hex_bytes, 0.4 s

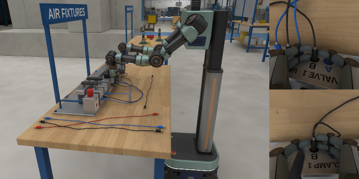R -104 550 1799, 1 100 0, -14 0 -99, 13, tips 0 -17 130, 12 12 131, -12 14 132. L -152 549 1500, 5 97 23, -18 24 -95, 13, tips 0 17 130, 12 -13 131, -12 -14 132. Base. Camera 584, 0 37 93, 100 1 0

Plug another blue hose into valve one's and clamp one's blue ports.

800800800800800800CF38008087F580080F7F48007FF7F6800800800800800800D0B8007FA7F78007F07F38008007F4800800800
